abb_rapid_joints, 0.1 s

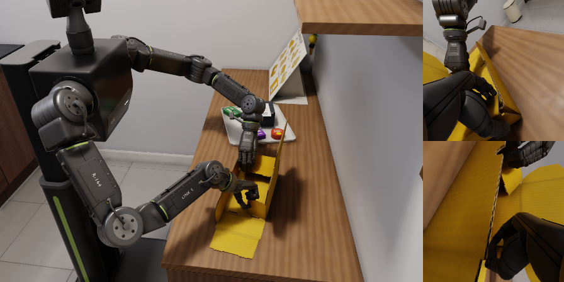R joints 30 29 -57 102 8 -57 0, 541 -86 29, 45 -32 -84, 61 79 3, 0, tips 13 30 91, 16 41 92, 5 38 51, -8 36 47, -18 35 43. L joints 62 38 -78 83 98 -62 -64, 505 113 58, 3 6 -100, 14 99 6, 50, tips 13 -9 104, 18 -70 105, 3 -73 105, -10 -70 102, -23 -71 92. Torso joints 753. Base. Camera 527 -857 801, -12 82 -56, 99 13 -2
T_ROB_R: MoveAbsJ [30.5,29.4,-56.6,101.5,7.5,-56.6,0.4], vmax, fine, tool0;
T_ROB_R: g_MoveTo 0.0;
T_ROB_R: Set_thumb [12.7,30.5,90.8];
T_ROB_R: Set_index [16.1,41.4,92.0];
T_ROB_R: Set_middle [5.3,38.4,50.8];
T_ROB_R: Set_ring [-8.3,35.7,47.2];
T_ROB_R: Set_little [-18.2,34.8,42.5];
T_ROB_L: MoveAbsJ [61.7,38.0,-78.3,82.6,98.4,-62.4,-63.9], vmax, fine, tool0;
T_ROB_L: g_MoveTo 50.1;
T_ROB_L: Set_thumb [12.6,-9.2,104.3];
T_ROB_L: Set_index [17.5,-70.3,105.2];
T_ROB_L: Set_middle [3.2,-73.5,105.0];
T_ROB_L: Set_ring [-10.3,-69.6,102.2];
T_ROB_L: Set_little [-23.0,-70.7,91.9];
Set_torso [752.9];
Set_base [0.0,0.0,0.0];

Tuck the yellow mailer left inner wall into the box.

T_ROB_R: MoveAbsJ [30.1,29.2,-56.9,100.5,7.3,-56.1,0.6], vmax, fine, tool0;
T_ROB_R: Set_thumb [19.4,53.8,74.4];
T_ROB_R: Set_index [22.2,20.9,71.1];
T_ROB_R: Set_middle [5.3,37.8,52.5];
T_ROB_R: Set_ring [-8.5,35.1,47.1];
T_ROB_R: Set_little [-17.9,34.8,42.4];
T_ROB_L: MoveAbsJ [61.4,38.6,-77.6,82.3,99.6,-62.8,-65.1], vmax, fine, tool0;
T_ROB_L: g_MoveTo 50.4;
T_ROB_L: Set_thumb [12.7,-8.7,104.3];
T_ROB_L: Set_index [17.6,-71.0,105.6];
T_ROB_L: Set_middle [3.2,-70.1,105.0];
T_ROB_L: Set_ring [-10.3,-71.5,102.0];
T_ROB_L: Set_little [-23.1,-72.3,91.9];
Set_torso [752.0];
Set_base [-0.1,0.2,0.0];
